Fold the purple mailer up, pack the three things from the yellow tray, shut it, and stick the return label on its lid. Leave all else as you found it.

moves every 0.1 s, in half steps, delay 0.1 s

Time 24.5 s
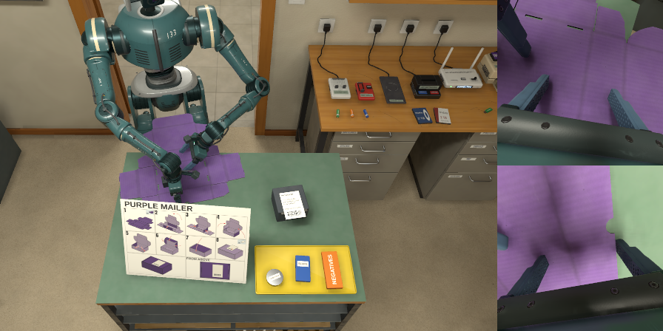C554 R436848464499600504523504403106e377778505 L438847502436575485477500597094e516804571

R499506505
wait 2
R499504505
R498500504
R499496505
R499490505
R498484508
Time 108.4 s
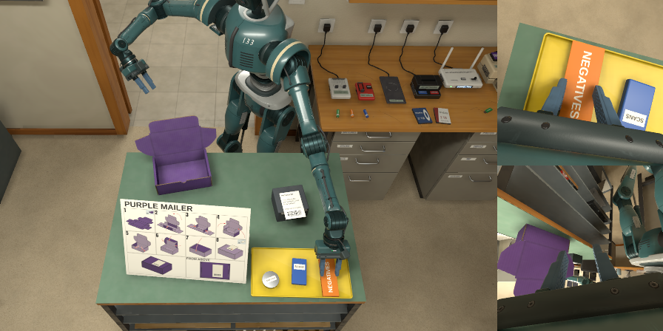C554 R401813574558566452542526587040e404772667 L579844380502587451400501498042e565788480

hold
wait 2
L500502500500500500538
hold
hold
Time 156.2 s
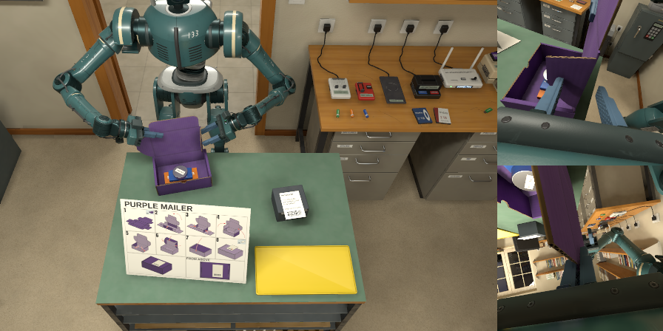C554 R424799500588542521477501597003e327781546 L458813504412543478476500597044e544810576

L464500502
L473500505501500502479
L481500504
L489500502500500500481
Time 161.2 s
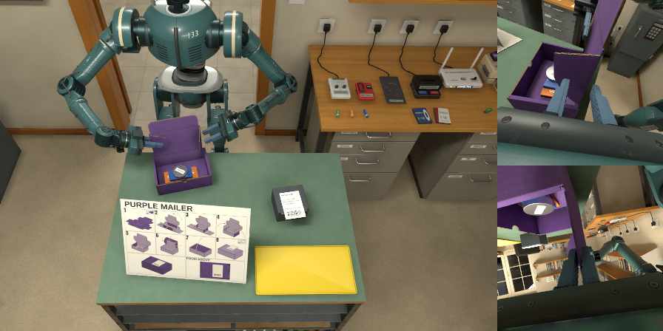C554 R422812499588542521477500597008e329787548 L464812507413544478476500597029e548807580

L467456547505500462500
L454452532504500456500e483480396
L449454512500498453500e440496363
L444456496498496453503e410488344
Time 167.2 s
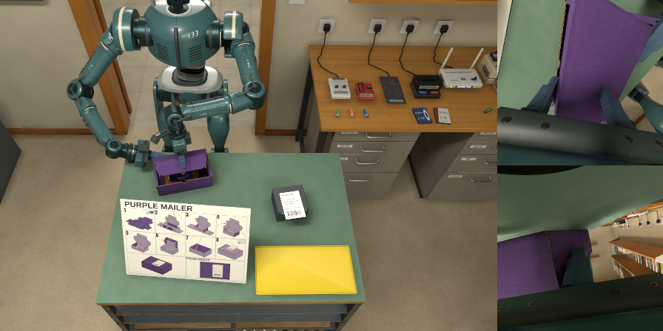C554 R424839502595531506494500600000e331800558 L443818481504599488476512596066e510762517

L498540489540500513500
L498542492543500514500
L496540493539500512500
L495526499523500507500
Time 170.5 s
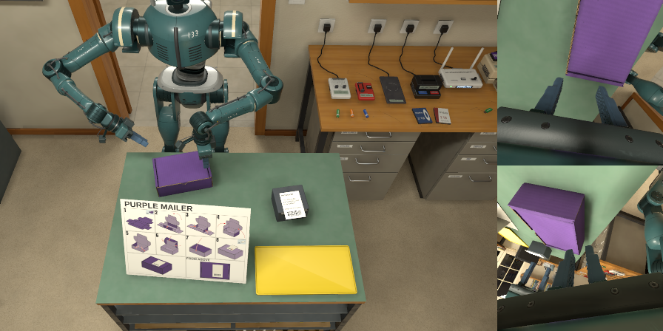C554 R405816501569572492464544582019e315776560 L466810477499600503476497597048e526758522

R474500483460486535500e494478497 L544476511
R474498483460486535504 L544476511500500500490
R474498480461488532500 L544478511
R474498480463488531500 L538480510
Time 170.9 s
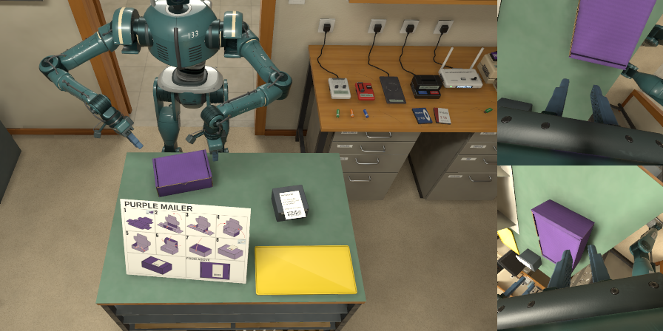C554 R399816497551582475443554562027e313772560 L475805480499600503476497597031e534757526

R484498489476492519500 L523486507
hold
hold
hold
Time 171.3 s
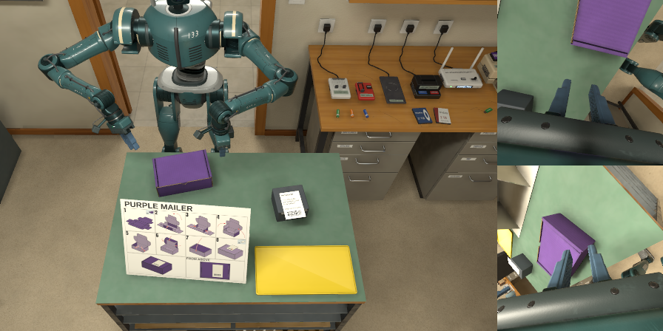C554 R395815495541583463432555548027e313771561 L481802481499600503476497597030e538756528

B500501499
B500504498
B499507496
B499511493
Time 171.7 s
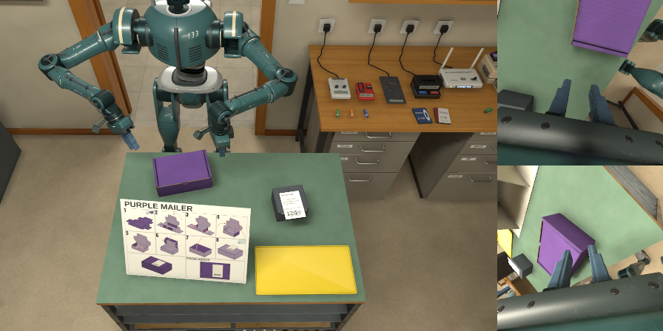C554 R396815495541583463432555549027e314771562 L481802481499600503477497597030e539756527

L502500499 B499515490
B499519488
B498522487
B498525485
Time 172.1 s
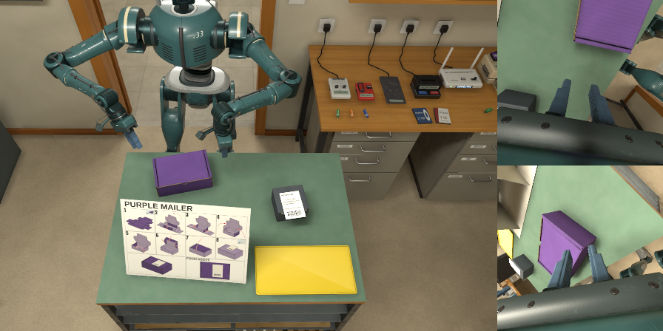C554 R399815496540583462433555550027e318771565 L484802480499600503479497598030e542756525

B498528483
B498531481
B498533479
B498534478
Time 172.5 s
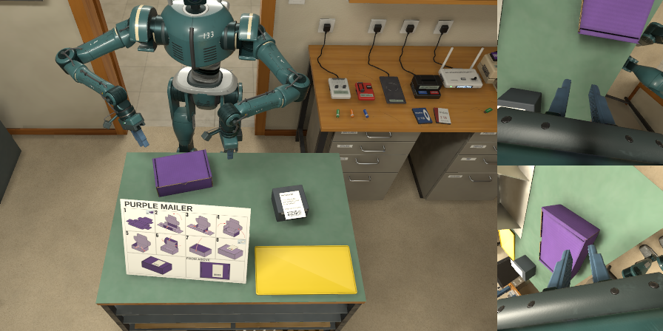C554 R405815499538583460436555554027e328771571 L489802478499600503484497599030e550756520

B497536478
B497537477
B498538476
B498538476
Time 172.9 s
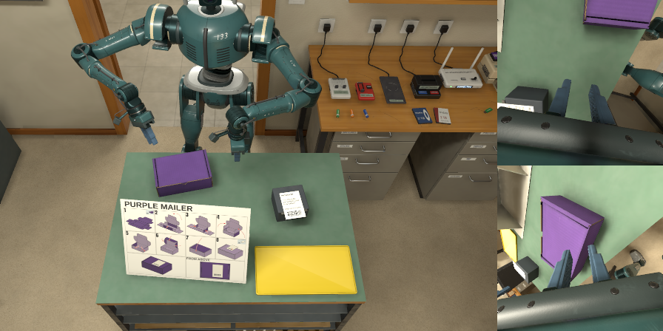C554 R415815502534583457440555558027e346771581 L497802475499600503492497600030e562756511

R499500498501500502500 B497539477
B497538477
B498537477
B498536477
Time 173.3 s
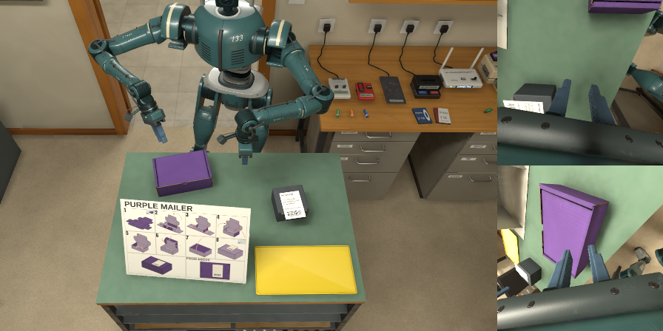C554 R423815504531584455444554562027e357771586 L504802472500600503498497600030e570756505

B498534479
B498532480
B498530482
B498527483
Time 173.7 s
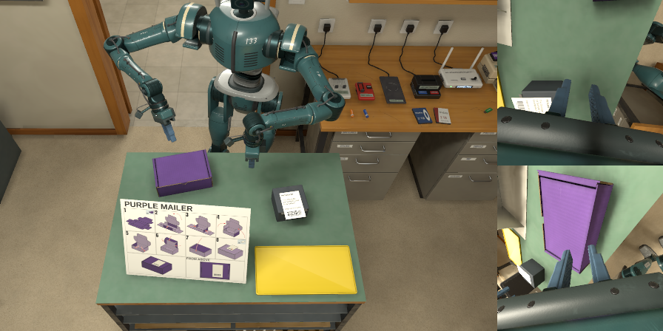C554 R431815506528584453448554566027e371771592 L510802468500600503505497600030e578756497

B498524485
B498521487
B499518489
B499514491
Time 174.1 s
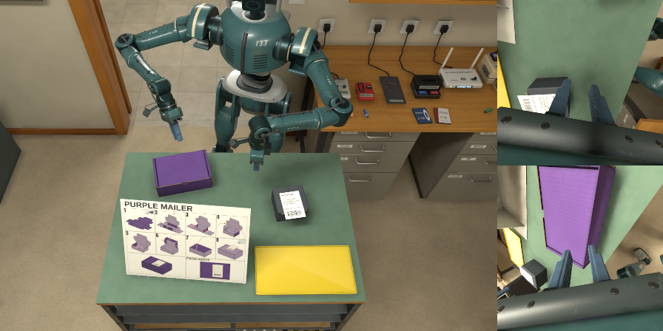C554 R438815507526584452451554568027e382771596 L514802465500600503509497600030e583756491

B499510493
B499507496
hold
hold
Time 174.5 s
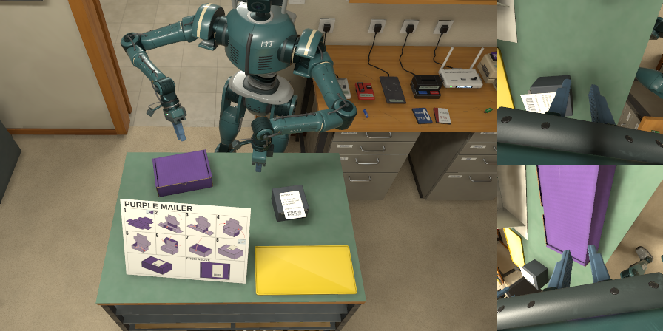C554 R440815507525584451453554569027e386771597 L516802464500600503511497599030e586756488

hold
hold
hold
hold
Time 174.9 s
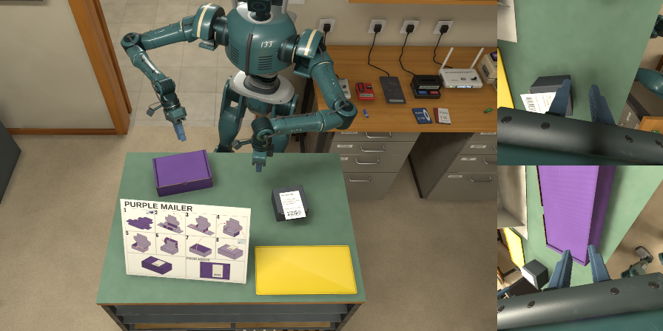C554 R440815507525584451453554569027e386771597 L516802464500600503511497599030e586756488

L498500501501500502500
L497502502503498505500
L494506506507494508500
L489510509512490512500e504524502
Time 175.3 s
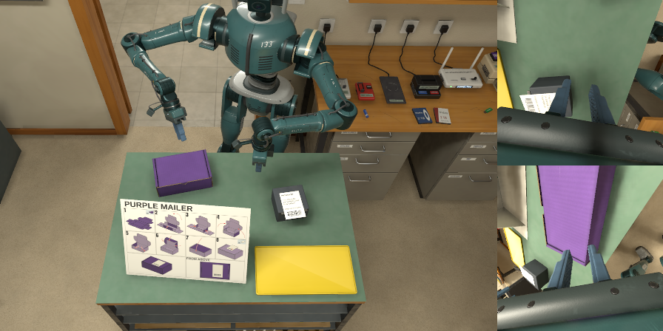C554 R440815507525584451453554569027e386771597 L516802464498600504511496599030e586756489

L486512511515486517500e508536505
L486514511519482521500e511540507
L486512511524480525500e516546511
L484512509526476529500e518552515
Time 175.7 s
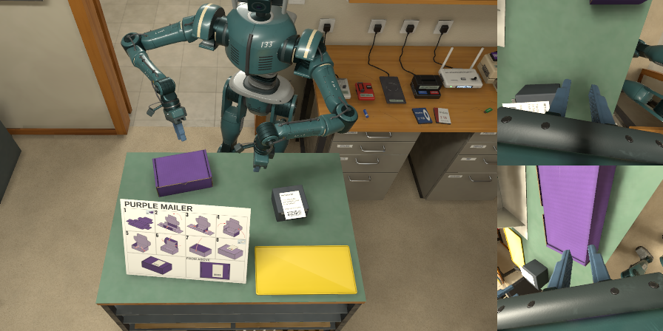C554 R440815507525584451453554569027e386771597 L513805466486598514502486599030e588763490

L489510504529470529500e524556521
L495508499532466530500e527556526
L503508494533462532500e532556530
L512506486534458534500e536558537
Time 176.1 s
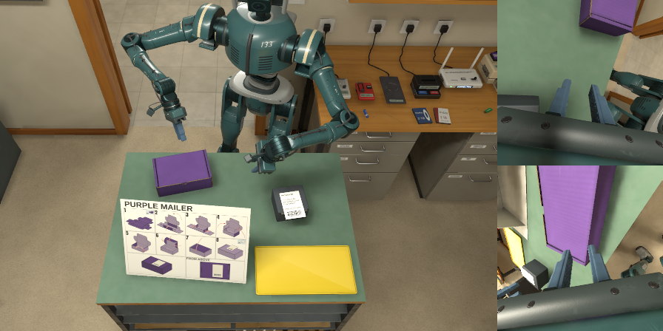C554 R440815507525584451453554569027e386771597 L511807468460587529486463592030e593774494

L522504478535456533500e536558541
L535502468537452532500e538552545
L548504463536450530500e540548548
L560504460535450528500e540542553
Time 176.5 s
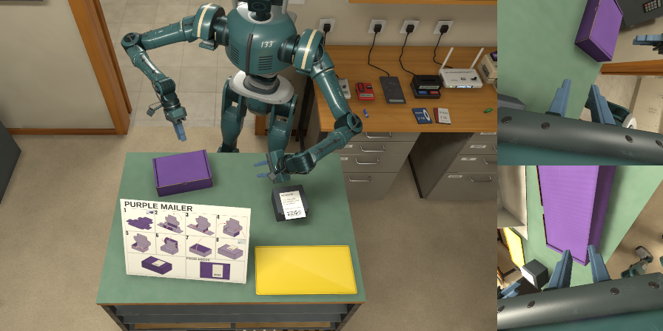C554 R440815507525584451453554569027e386771597 L516808463431566530470436571030e601786502

L572506457534450526500e541536555
L582506454531450526500e541530555
L592506455529452522500e539524554
L597504459526454520500e538516552
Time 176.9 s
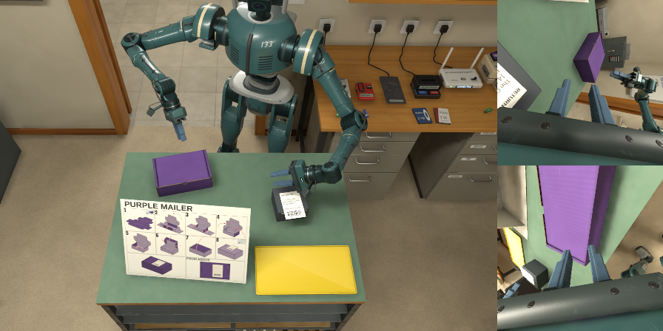C554 R441815507525584451453554569027e386771597 L532810454411544513464415538030e610794514

L599504463523456519500e537510550
L597502468521460516500e533508548
L595500472517462513500
L586498477514466512500
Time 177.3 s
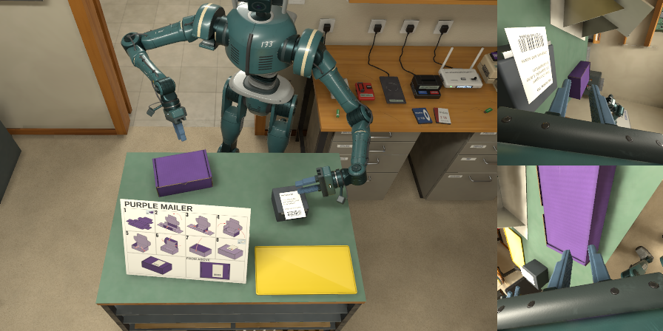C554 R441815507525584451453554569027e386771597 L554811446406531489468406510030e618797525

L578496482512472512500
L566496486510478508500
L552496490508482505500
L537496492505486504500
